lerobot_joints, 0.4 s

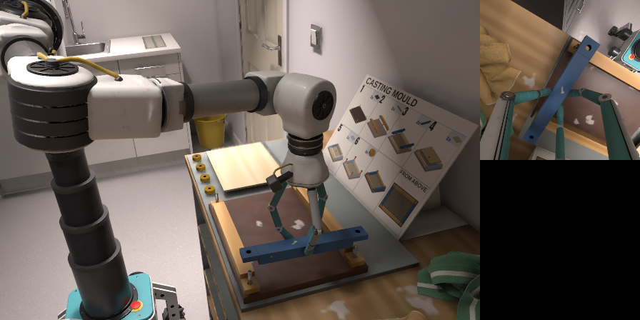R joints 69 78 -80 101 84 -81 -65, 490 -533 949, 0 0 -100, 3 100 0, 33, tips 0 -27 199, 17 12 199, -18 11 199. Torso joints 448. Base. Camera 236 -1099 1459, 21 86 -47, 96 -27 -6
{"j1.pos": 69.5, "j2.pos": 78.1, "j3.pos": -79.7, "j4.pos": 100.8, "j5.pos": 83.8, "j6.pos": -80.9, "j7.pos": -65.4, "grip.pos": 19, "thumb_x.pos": 0.0, "thumb_y.pos": -27.1, "thumb_z.pos": 199.2, "index_x.pos": 17.1, "index_y.pos": 11.6, "index_z.pos": 198.9, "middle_x.pos": -18.4, "middle_y.pos": 11.0, "middle_z.pos": 199.0, "t1.pos": 448.1, "forward.pos": 0.0, "left.pos": 0.0, "turn_left.pos": 0.0}

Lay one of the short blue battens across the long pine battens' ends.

{"j1.pos": 69.0, "j2.pos": 78.7, "j3.pos": -79.7, "j4.pos": 100.3, "j5.pos": 83.5, "j6.pos": -80.4, "j7.pos": -68.3, "grip.pos": 11, "thumb_x.pos": 0.0, "thumb_y.pos": -17.8, "thumb_z.pos": 197.2, "index_x.pos": 16.1, "index_y.pos": 5.0, "index_z.pos": 197.9, "middle_x.pos": -18.0, "middle_y.pos": 4.8, "middle_z.pos": 198.0, "t1.pos": 448.1, "forward.pos": 0.0, "left.pos": -0.1, "turn_left.pos": 0.0}
